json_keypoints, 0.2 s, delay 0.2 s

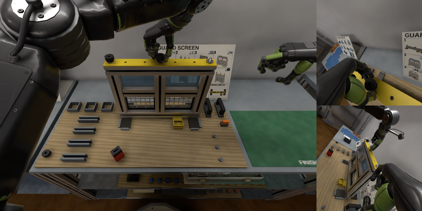R 463 -342 343, 12 32 -94, 32 88 35, 25, tips 16 19 106, 17 75 108, 6 44 74, -10 40 66, -22 39 59. L 570 -10 355, 1 0 -100, -58 -82 0, 29, tips 15 -24 125, 24 -68 125, 6 -68 126, -10 -40 66, -22 -39 59. Base. Head 0 49. Camera 102 -4 626, 66 0 -75, 0 -100 0
{"right": {"points": [448.9, -380.4, 455.6, 456.1, -361.3, 335.2, 470.7, -321.8, 350.7], "thumb": [16.3, 19.2, 106.5], "index": [16.7, 74.6, 108.0], "middle": [6.2, 43.6, 74.1], "ring": [-10.0, 40.2, 65.8], "little": [-21.6, 39.0, 59.4]}, "left": {"points": [569.6, -9.5, 474.8, 556.4, -30.0, 354.7, 584.5, 10.0, 354.8], "thumb": [14.8, -23.9, 124.5], "index": [23.6, -67.7, 125.5], "middle": [5.9, -68.0, 125.8], "ring": [-9.9, -40.4, 66.4], "little": [-21.6, -38.7, 59.5]}, "base": [0.0, 0.0, 0.000], "head": [0.000, 0.849]}

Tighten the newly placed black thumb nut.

{"right": {"points": [448.8, -380.2, 455.8, 456.1, -361.2, 335.4, 470.7, -321.5, 351.0], "thumb": [16.2, 19.1, 106.5], "index": [16.7, 74.6, 107.9], "middle": [6.2, 43.7, 73.4], "ring": [-10.0, 40.4, 65.5], "little": [-21.4, 39.1, 59.4]}, "left": {"points": [568.8, -10.1, 473.8, 564.7, -24.9, 353.8, 573.8, 4.6, 353.8], "thumb": [15.7, -33.8, 122.5], "index": [23.0, -62.5, 124.4], "middle": [5.9, -62.3, 123.9], "ring": [-9.9, -40.4, 63.7], "little": [-20.6, -39.2, 57.5]}, "base": [0.2, 0.1, 0.000]}
